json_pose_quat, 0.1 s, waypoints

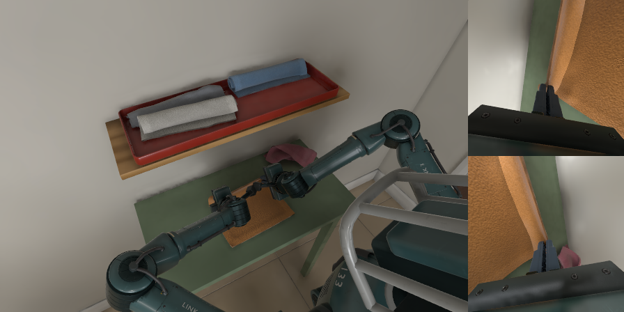R 533 -31 57, 70 0 -71, 71 0 70, 4. L 528 153 55, 70 0 -71, -71 1 -70, 3. Base. Camera 53 316 836, 60 -29 -75, -44 -90 -1
{"right": {"position": [0.533, -0.031, 0.057], "rotation": [0.269, 0.653, 0.655, 0.268], "gripper": 0.004}, "left": {"position": [0.528, 0.153, 0.055], "rotation": [0.270, -0.652, 0.657, -0.265], "gripper": 0.003}, "base": [0.000, 0.000, 0.000]}

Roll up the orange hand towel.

{"right": {"position": [0.532, -0.032, 0.050], "rotation": [0.319, 0.630, 0.633, 0.315]}, "left": {"position": [0.525, 0.154, 0.049], "rotation": [0.320, -0.630, 0.635, -0.312]}}
